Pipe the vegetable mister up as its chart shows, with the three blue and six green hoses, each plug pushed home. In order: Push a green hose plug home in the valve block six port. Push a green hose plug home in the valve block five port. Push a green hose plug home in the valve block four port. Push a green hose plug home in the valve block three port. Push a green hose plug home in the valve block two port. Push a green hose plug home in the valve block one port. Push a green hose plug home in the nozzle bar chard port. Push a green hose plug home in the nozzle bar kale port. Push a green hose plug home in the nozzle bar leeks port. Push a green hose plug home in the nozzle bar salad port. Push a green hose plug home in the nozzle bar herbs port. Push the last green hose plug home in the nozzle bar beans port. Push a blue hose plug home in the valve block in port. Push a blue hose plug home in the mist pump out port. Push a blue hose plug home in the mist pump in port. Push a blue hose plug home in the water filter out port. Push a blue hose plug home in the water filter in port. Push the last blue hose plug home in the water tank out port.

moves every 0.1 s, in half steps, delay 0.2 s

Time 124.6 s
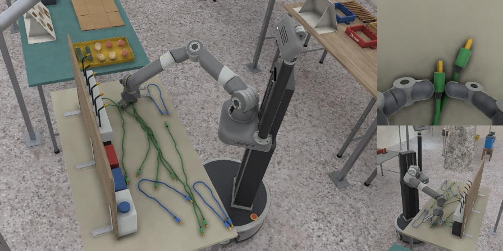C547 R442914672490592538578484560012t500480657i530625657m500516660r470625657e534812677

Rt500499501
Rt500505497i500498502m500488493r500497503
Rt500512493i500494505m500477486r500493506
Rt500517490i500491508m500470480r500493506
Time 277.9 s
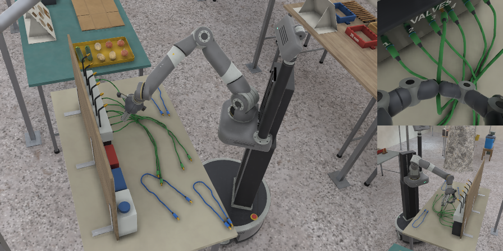C547 R444877611460588526526484595000t500486659i530607671m500507660r470594676e537773651

R535486476499468498500e533492530
R523496485498466497500e526508541
R518502491498464497500e521518547
R515504493498464497500e519524551
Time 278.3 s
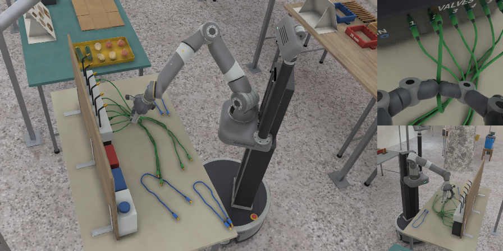C547 R453872604454587517504483598000t500486659i530607671m500507660r470594676e546768655

R515504493498464497500e519528551
R516506495499464496500e518532549
R515504493499464496500e516536548
R517504492498464497500e515538546
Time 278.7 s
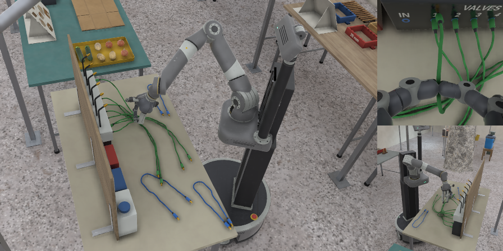C547 R457873602454589503476484596000t500486659i530607671m500507660r470594676e550772666

R517504492498464497500e512542546
R515504493499464496500e509542541
R515506493500464497500e508544537
R515504493500464497500e507544535
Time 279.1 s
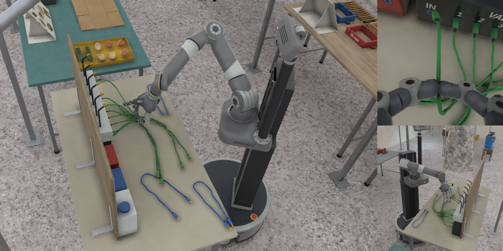C547 R461874600457590490450485585000t500486659i530607671m500507660r470594676e553781676

R516504495500466497500e506542531
R515504493499464496500e503544528
R517506492501464494500e498546524
R515504493502464496500
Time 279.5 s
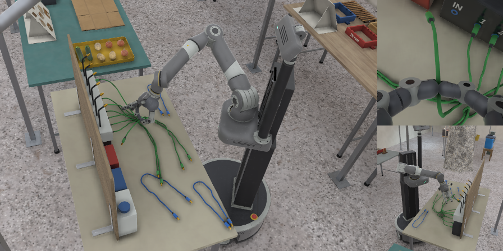C547 R464875599463591480428486568000t500486659i530607671m500507660r470594676e555790683

R514508492502464496500
R513514490502464496500
R509524488505466496500
R504532489505466496500
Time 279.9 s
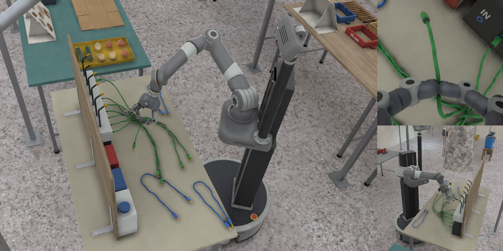C547 R468877597473592472412488545000t500486659i530607671m500507660r470594676e554799687

R499540488506466495500
R499544488506466495500e466544491
R499546488508466497500e467544490
R499546488509466498500e467538487
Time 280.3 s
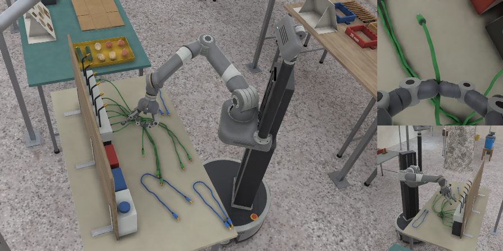C547 R469884594483594470403489520000t500486659i530607671m500507660r470594676e548808687

R500544487509466498500e468534484
R499544488509466498500
R499544488507466500500t500521485
R497546490507470500500
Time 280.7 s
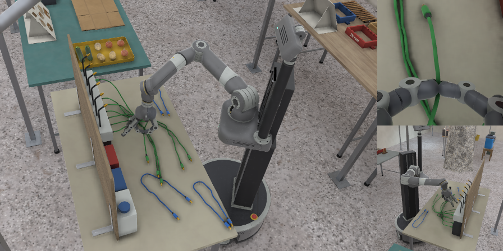C547 R469894591493596472401490493000t500486659i530607671m500507660r470594676e541817684

R496546491508478501500m500470477
R495544494508484501500
R495544496507490500500e481524485
R493540498506496501500e486522488
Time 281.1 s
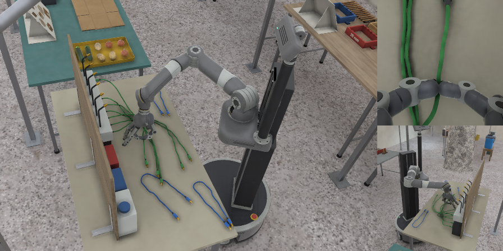C547 R468905589498597477404492472000t500486659i530607671m500507660r470594676e534823680

R496530498506498501500e491514492
R496518498t500520486m500471478r500501500
Rt500513490i500505496m500480485r500508497
Rt500499496i500509493m500500495r500520489
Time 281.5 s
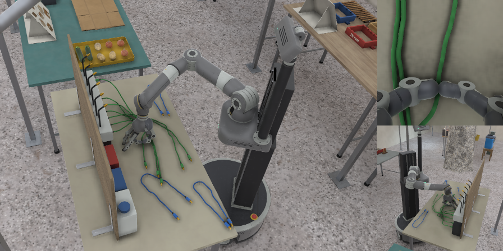C547 R467912589499598481406492468000t500486659i530607671m500507660r470595675e531828677

R500506500t500489500i500517486m500514500r500518489
Rt500488500i500518486m500517501r500519486
Rt500488500m500517502r500513490
Rt500491500i500508493m500508501
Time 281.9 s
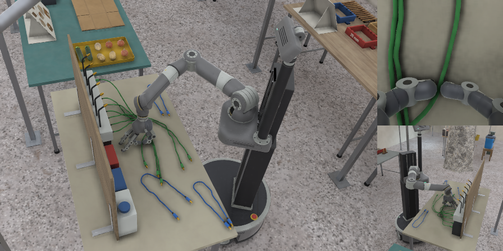C547 R467913589499598481406493468010t500481658i530614666m500514658r470614665e530828676

Rt500494499m500501500
Ri500502498
Rt500499500i500503497
hold
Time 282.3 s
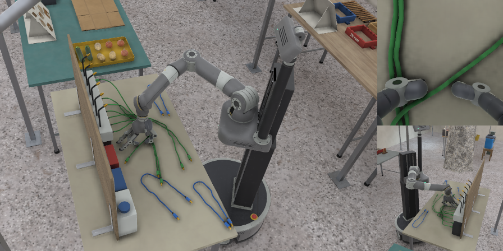C547 R467913589499598481406493468031t500471657i530622659m500525660r470625657e530828676

Rt500502501
Rt500503501
hold
R500498500t500503500
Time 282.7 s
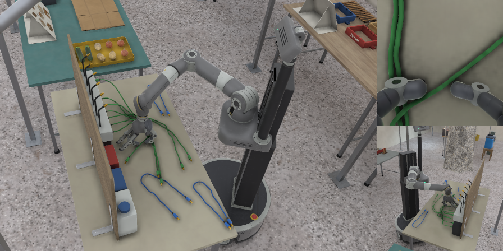C547 R467913589499598481406493468030t500471658i530622659m500524660r470625657e530828676

R500490500
R500480500t500502500
R502464499t500502500
R502454493
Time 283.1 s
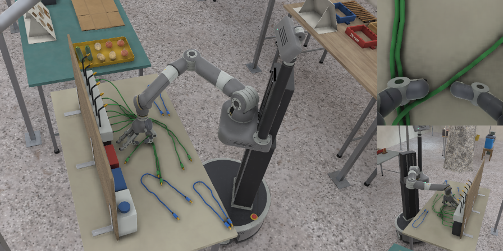C547 R467912589499598481406493468027t500473658i530622659m500524660r470625657e530828676

R509456478498500501500
R515466461497498502500
R521478441496498501500e485490484
R524486429494500502500e480502480
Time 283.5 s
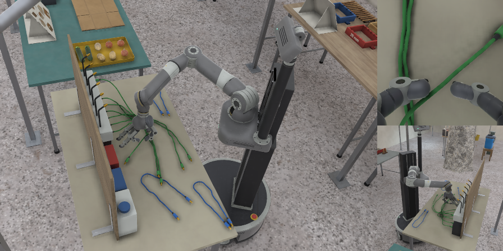C547 R468903585498598481406492468026t500475658i530622659m500524660r470625657e531821675

R525492428494500502500t500499500
R525492433494500502500
R520492450
R513494467497500502500
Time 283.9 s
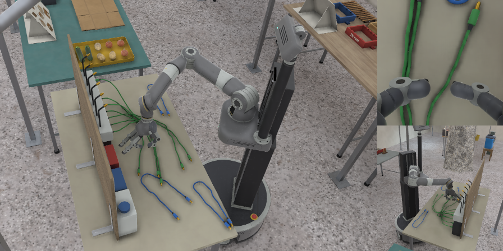C547 R473900570497597477406489468026t500475658i530622659m500524660r470625657e527820671

R506498485
hold
R500500500
hold
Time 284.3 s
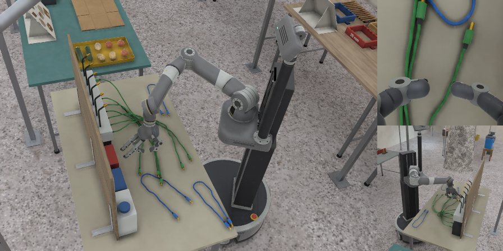C547 R476899564496597475406488468027t500474658i530622659m500524660r470625657e524819668

Rt500496499m500504500
R498498501497506500500t500493499m500507500
R496494501496512501500t500494500m500506500
R493490500495520504500
R490486500495528506500e511490511
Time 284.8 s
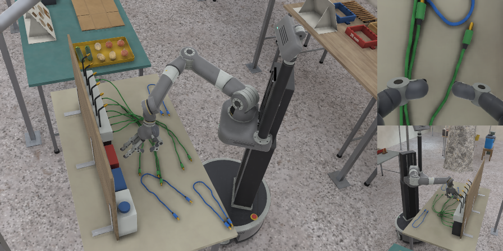C547 R475899564495597474406487470033t500471658i530622659m500527660r470625657e525819668

R488486501495532506500
R487488503492534506500
R487492503493536508500
R488496501494536509500
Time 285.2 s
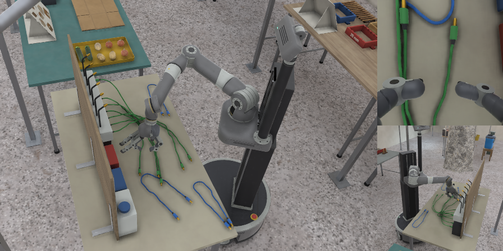C547 R473896564487595473402483489039t500468658i530622659m500530660r470625657e527816670

R490500500494534509500e506482501
R488500501494534509500e503484498
R486500501496536511500e499474488
R487500500497536510500e494470479
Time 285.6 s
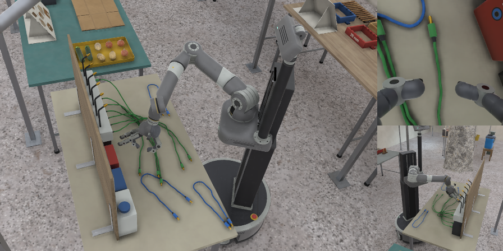C547 R470895565473593474404477517040t500467658i530622659m500530660r470625657e529811671

R489500499497534510500e493476480
R488500501499534511500e489474473
R488506501500536510500e483474465
R487512500500536510500e478484461
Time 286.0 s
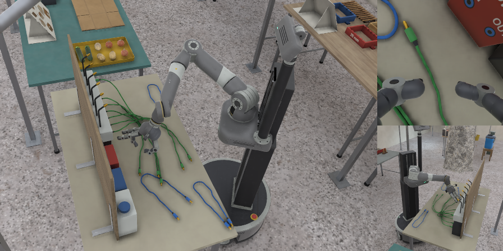C547 R467895565460590480414472543040t500467658i530622659m500530660r470625657e528805667

R487516500501534512500e476488458
R488516501503530510500
R493512500502524506500
R496508501501516504500
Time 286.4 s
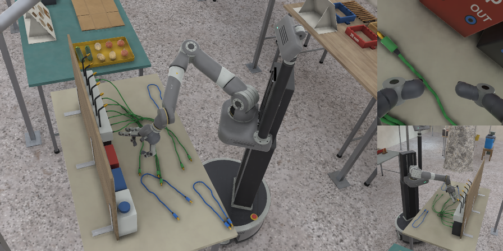C547 R464897565450586492431466564040t500467658i530622659m500530660r470625657e523801659

R497502502
R498500501501502502500
hold
hold
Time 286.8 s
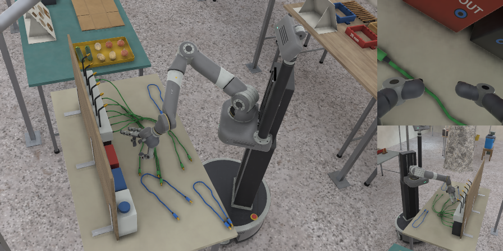C547 R462899566446584499441463572040t500467658i530622659m500530660r470625657e521800654

R492512493
R483524488
R475536484e479536486
R472540483e477544483
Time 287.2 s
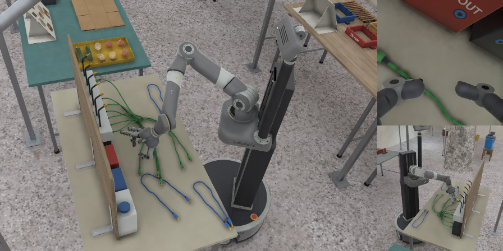C547 R462900565446584500442462572040t500467658i530622659m500530660r470625657e520800652

R480538487e482536486
R491532492e488524491
R496522498e494518499
R501518502
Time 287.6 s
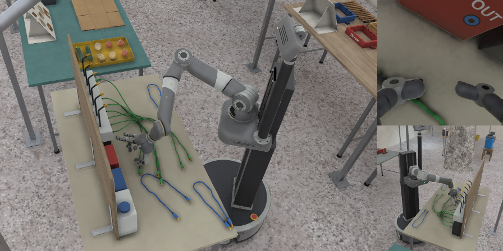C547 R456908562446584500442462572040t500467658i530622659m500530660r470625657e515808649

R508518507
R517514515t500497501
R532514526
R543512533t500496502e513496523
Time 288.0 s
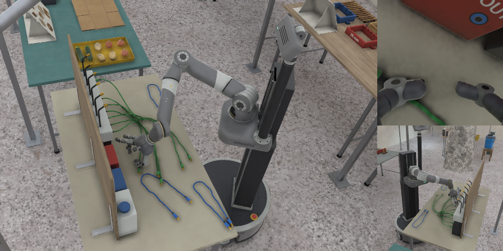C547 R456910561446584498441464573037t500470657i530622659m500530660r470625657e515810649

R548512534t500495502
R544510532t500495503
R533500523t500494502
R519484515t500494502
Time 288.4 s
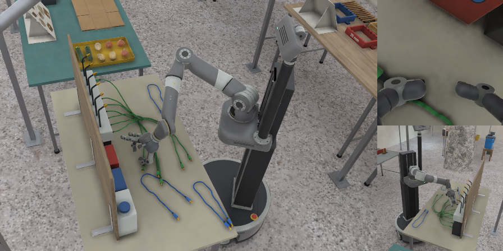C547 R465910567446584498442465574038t500470657i530622659m500530660r470625657e519807656

R509462506e512468503
R500442500e516460501
R499444498t500501500e516458498
R500458500t500503499e514468499
